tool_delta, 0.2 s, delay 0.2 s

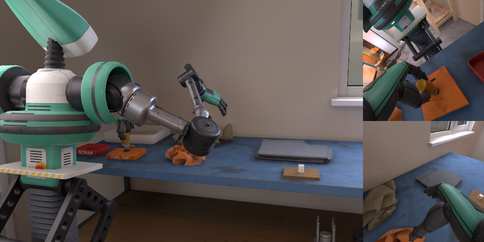R 108 218 1440, -9 82 57, 99 -1 16, 96, tips 15 -12 123, 21 106 124, 4 106 125, -13 107 122, -28 104 102. L -268 334 1527, 3 100 0, 28 0 96, 28, tips 14 -29 124, 25 -70 126, 6 -72 125, -10 -40 59, -21 -40 53. Base. Camera 429, -1 18 98, 100 4 0

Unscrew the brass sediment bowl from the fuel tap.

R500500500i500500500m500500500r500500500l500500500 L500502496499499397485t504476491i497516496m500512496r500499498l500499499 B500500500
